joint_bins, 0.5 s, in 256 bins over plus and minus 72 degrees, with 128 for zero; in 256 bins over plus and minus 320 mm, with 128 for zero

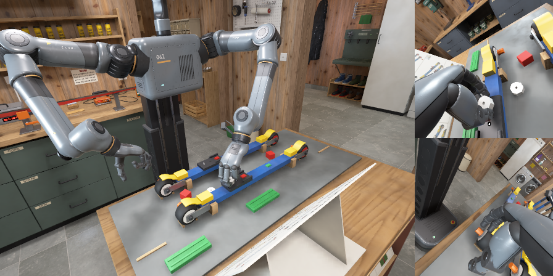R joints 45 109 -91 116 -39 51 59, 314 -313 137, 1 1 -100, -20 98 1, 66, tips 17 5 124, 27 88 125, 6 88 125, -13 41 66. L joints 94 35 -128 93 4 0 96, 518 -51 90, 0 1 -100, -37 93 0, 21, tips 16 -27 123, 25 -65 125, 6 -65 124, -13 -42 57. Torso joints 791. Base. Camera 1001 -462 576, -74 50 -45, 59 81 -6

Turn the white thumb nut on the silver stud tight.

128 128 128 128 128 128 128 176 128 128 128 128 128 128 128 128 128 128 128 128 118 102 131 64 107 225 68 18 128 128 128 128 128 128 128 128 128 128 128 128 127 128 128 128
